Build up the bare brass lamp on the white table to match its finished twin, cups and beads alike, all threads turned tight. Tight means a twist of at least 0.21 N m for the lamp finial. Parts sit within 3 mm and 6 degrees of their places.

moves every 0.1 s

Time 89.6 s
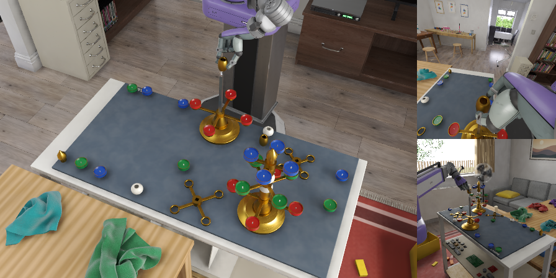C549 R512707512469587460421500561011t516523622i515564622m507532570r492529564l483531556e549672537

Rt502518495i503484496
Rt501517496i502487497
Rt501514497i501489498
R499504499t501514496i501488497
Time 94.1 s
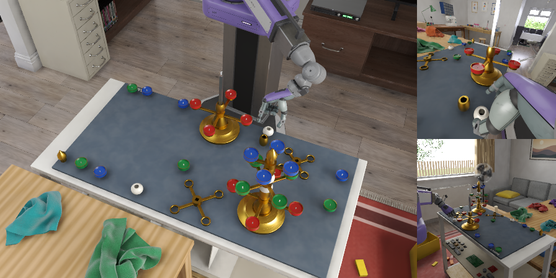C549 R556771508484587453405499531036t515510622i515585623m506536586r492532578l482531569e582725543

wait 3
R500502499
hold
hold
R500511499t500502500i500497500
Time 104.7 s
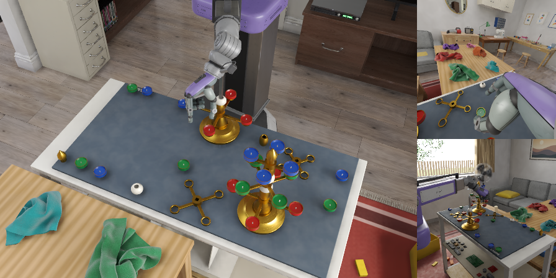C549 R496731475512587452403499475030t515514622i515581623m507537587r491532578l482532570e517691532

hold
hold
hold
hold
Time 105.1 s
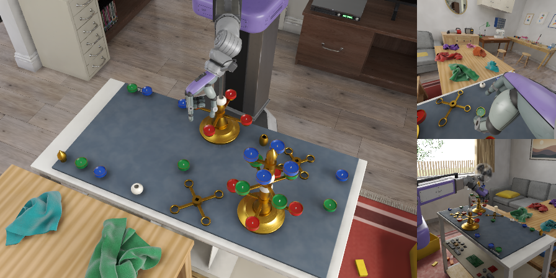C549 R496730476512587452403499474030t515514622i515581623m507537587r491532578l482532570e518691532

hold
hold
hold
R506496490500497500500
R511493481500492500500
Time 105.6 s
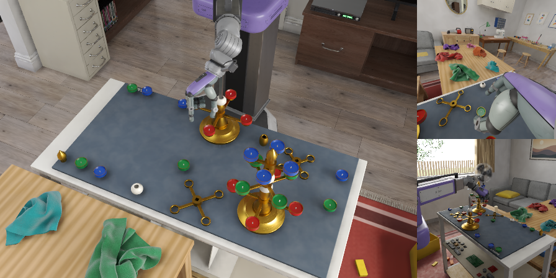C549 R497730475512587452404499474030t515514622i515581623m507537587r491532578l482532570e518690531

R514506470500482500500
R511528464500473500500
R497545461500464499500
R483551461500460499500
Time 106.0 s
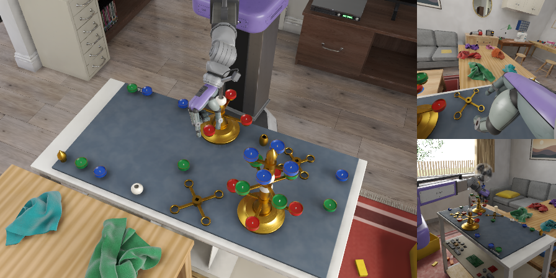C549 R501737463526587459416500446030t515514622i515581623m507537587r491532578l482532570e512696524

R474552460499464499500
R475553458499471499500
R482555454499480499500
R488556453499487500500
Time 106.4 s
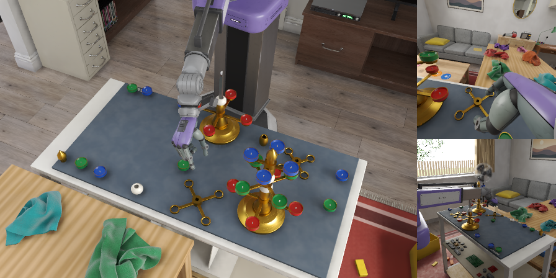C549 R493755448541587472443500417030t515514622i515581623m507537587r491532578l482532570e492712509

R495552457500493500500
R498544464500497500500
R500532474
R500522482
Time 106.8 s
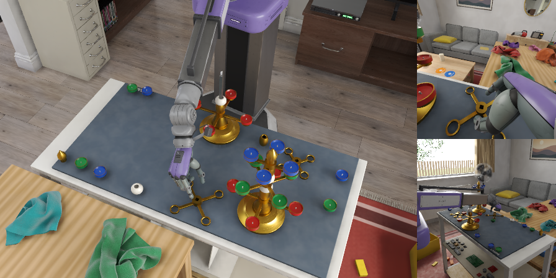C549 R492771435543587475449500414030t515514622i515581623m507537587r491532578l482532570e488726495

R500512491
R500507495
hold
hold
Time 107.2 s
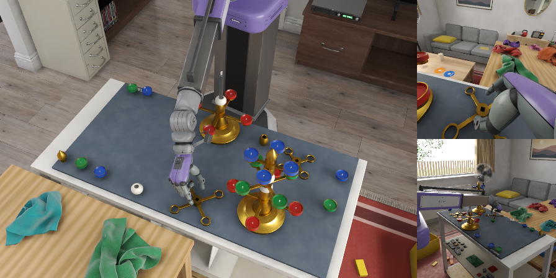C549 R492774433543587474449500414030t515514622i515581623m507537587r491532578l482532570e488728492

hold
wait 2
R500510499t500503500i500501500
R500518499t500506500i500497500
R500524499t500509500i500493500
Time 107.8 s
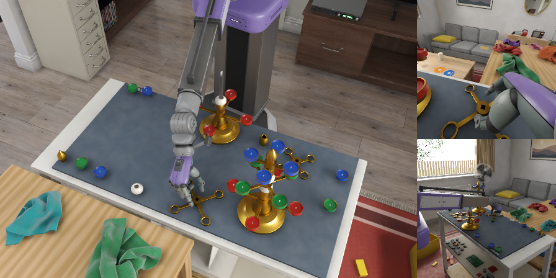C549 R492777433543587474449500414025t515518622i515579623m507537587r491532578l482532570e488731492

R500522498t500509500i500492500
R500516499i500493500
Rt500504500i500493500
Ri500492500
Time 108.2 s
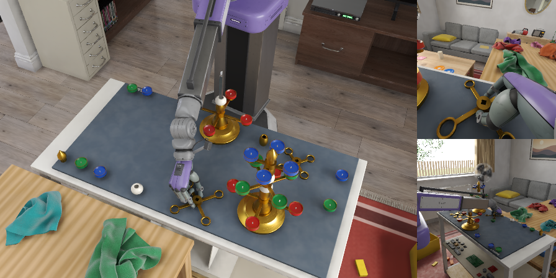C549 R492782433543587474449500414013t515525622i515570623m507537587r491532578l482532570e488735492

Rt500501500
Rt500506498i501491499m500499498r500499499l501500500
Rt501514495i502484497m500498496r500499496l501499497
R501502499t502520493i503479495m500498496l502499496
Rm500498496r500499496
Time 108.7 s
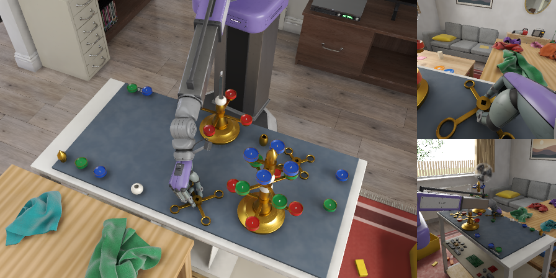C549 R492782433543587474449500414010t515526622i515567623m507535584r492531575l482531567e488735492

Rt501520494i503478495m500498496r500499496l502500496
Rm500498496r500499496l501499496
Rt502520493m500499496r500499496l501499496
Ri503480495m500499496r500499496l501499496
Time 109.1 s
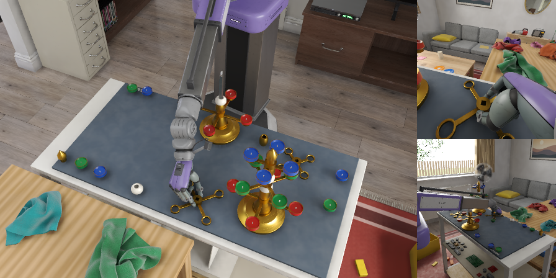C549 R492782433543587474449500414009t515525622i515566623m507533579r492530571l483530562e488735492

Rt502520493i503481495m500499496r500499496l501500497
Rt502520494i503482496m500499496r500499496l501500497
Ri503481495m500499496r500499496
R500496500t502521493i503480495m500500496r500500496
R499487502l500501499
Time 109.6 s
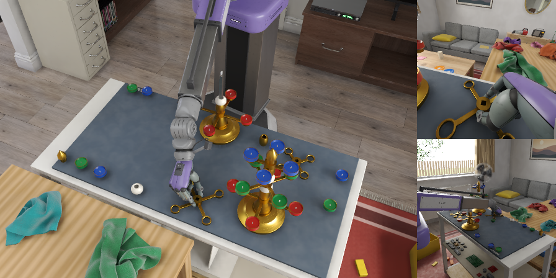C549 R492782433543587474449500414009t515525622i515566623m507532573r492528566l484530558e488735492

R498472505
R498457509500501500500m500500498r499500497
R498445514500503500500
R498437518500505500500
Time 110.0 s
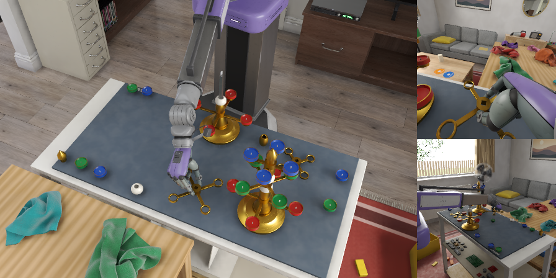C549 R491767436543587474448500415009t515526622i515566623m507532571r492529564l483531557e488722496

R499435522500508500500
R500435526500511500500
R502436530501514500500
R503439534501518500500
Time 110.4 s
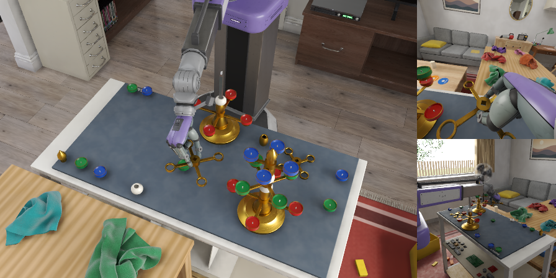C549 R490742446539587468437500423009t515526622i515566623m507532571r492529564l483531556e493701507

R506443539500523500500
R509448546500528500500
R511453551500533500500
R514458555501537500500
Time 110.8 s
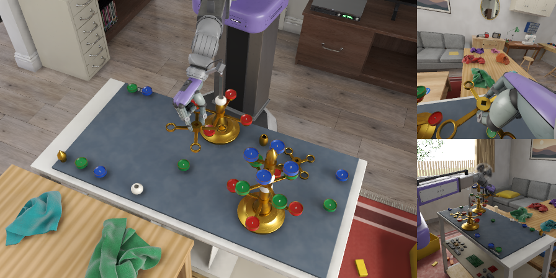C549 R492724460528587459418500443009t515526622i515566623m507532571r492529564l483531556e506683523

R516462556501540500500
R519465557501542500500
R524467557500543500500
R531471556500543500500
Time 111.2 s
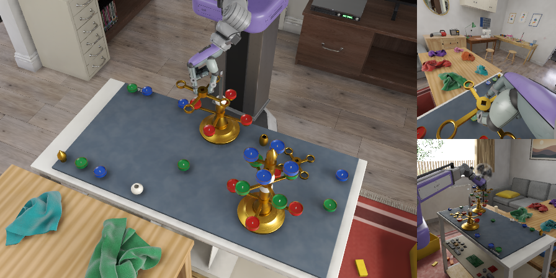C549 R498707484501586450400500498009t514526622i515566623m507532571r492529564l483531556e525672535

R535482553501540500500
R537498552502536500500
R532513545502528500500
R524521536501520500500
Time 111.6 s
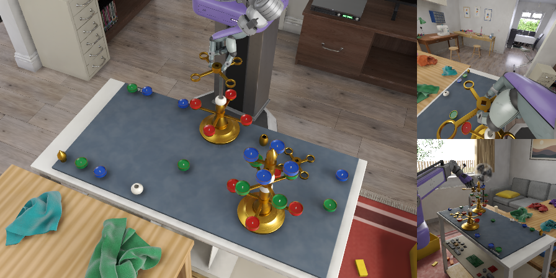C549 R508703503481586453408501539009t514526622i515566623m507532571r492529564l483531556e543669540

R514520524501512500500
R508515513502506500500t504521493
R504509504
R502504500501501500500
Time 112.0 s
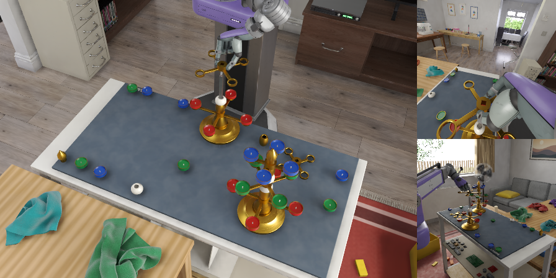C549 R512709512473586457415500552009t515526622i515566623m507532571r492529564l483531556e546673542

hold
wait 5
R501501498
hold
hold
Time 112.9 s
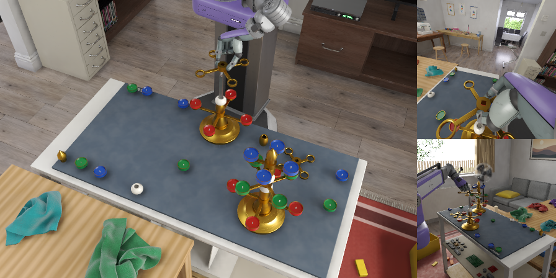C549 R513709512473586457415500553009t515526622i515566623m507532571r492529564l483531556e547674542

hold
R500504498501501499500
R499507498502502498500
R499511498
R500514499
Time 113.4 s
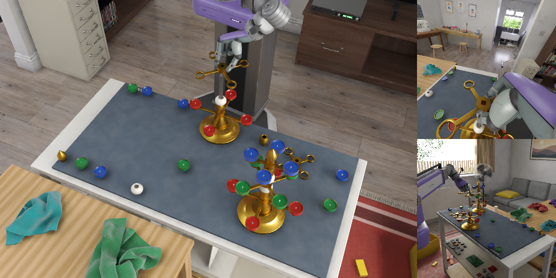C549 R512710512474587459416500554009t515526622i515566623m507532571r492529564l483531556e546674541

R501517499
R501518499
R500520498
R500523499
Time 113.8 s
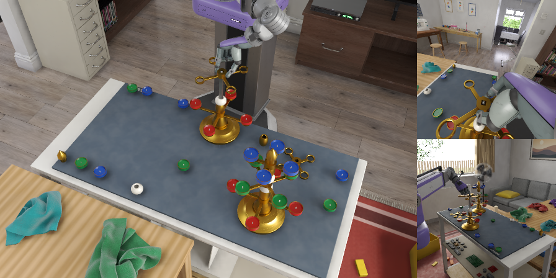C549 R512716512474588459416500554009t515526622i515566623m507532571r492529564l483531556e546679541

R501534498
R501542499
R501545499
R501541499
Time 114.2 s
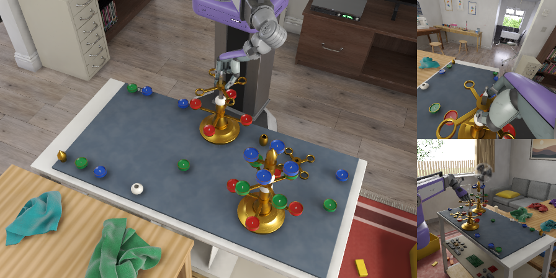C549 R512731512474587459416500554008t516526622i515567623m507532571r492529564l483531556e546691541

R501531499
R501523499
R501513499
hold
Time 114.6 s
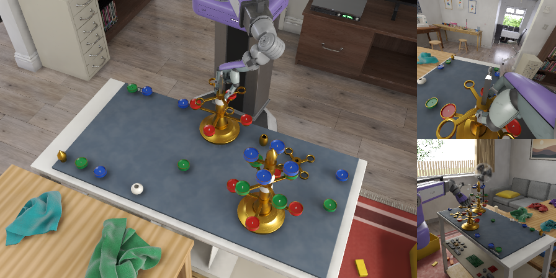C549 R512740512474587459416500554008t516526622i515567623m507532571r492529564l483531556e546698541

hold
hold
R500501498t502516496i503484497r500500499
R500501498500499500500t501505499i501495499
Rt500499500i499500500r499500500l499500500
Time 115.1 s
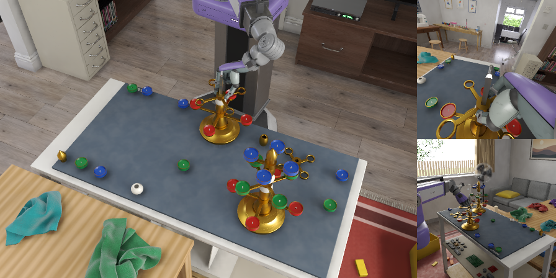C549 R512740512474588459416500554009t516525622i516567623m507532570r492529564l483531556e546698541

Ri499501500r499500500l499500500
Rt500500499r500500499l501500500
R501500499501499500500t500499500i500501500r501500500l501500500
R503491501t500497500i500503500
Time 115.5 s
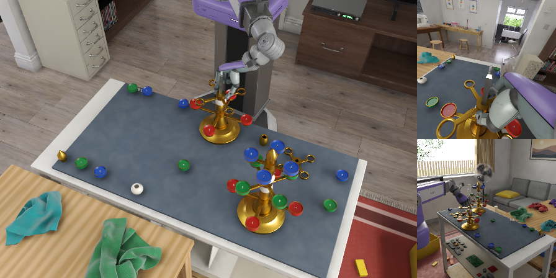C549 R512740512475588459415500553012t515524622i515569623m507532570r492529564l482531556e546698542

R505479504501498499500t500494500i500508500m500500503r500500503l500500502
R507461507501497499500t500492500i500511500m500501506l500500509
R507447510502495499500t500490500i500511500m500500509r499502509l500500506
R504434510502494499500t500491500i500509499m499502510l500501509
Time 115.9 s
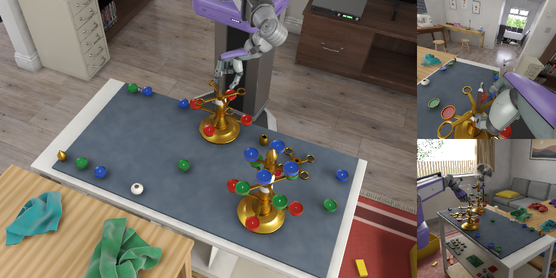C549 R515727515477589460413500550026t515516622i515580623m507533576r492529570l482530562e547687545

R497430509503493499500m500502506r500501504l500501505
R484429504503492499500m500502504r500501503l500502504
R471434499503492499500m500501503r500501503l500501502
R454448491503493499500m500501503l500501502
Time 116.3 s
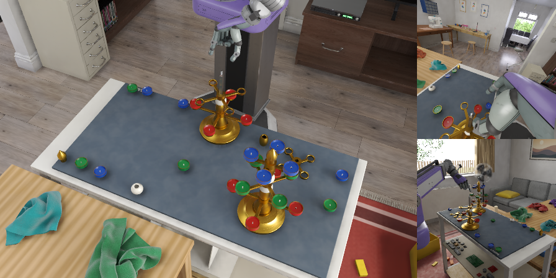C549 R510700517483590461409501541035t515510622i515585623m507535583r492531576l482532567e542665549

R441465485502494500500m500501503r500500502l500501502
R431483479502495500500m500501502r500500501l500500503
R427496476501496500500
R426505474501496501500
